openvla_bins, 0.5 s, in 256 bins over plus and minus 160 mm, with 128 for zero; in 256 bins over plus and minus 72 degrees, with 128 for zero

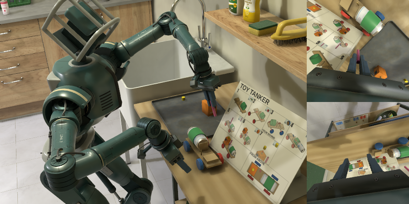R 103 210 1376, 56 62 55, -32 -45 84, 54. L 238 4 1644, 30 86 40, -64 -13 76, 10. Base. Camera 1005, -7 -87 -49

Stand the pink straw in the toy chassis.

128 128 128 128 128 128 125 89 181 60 132 113 141 22 128 128 128
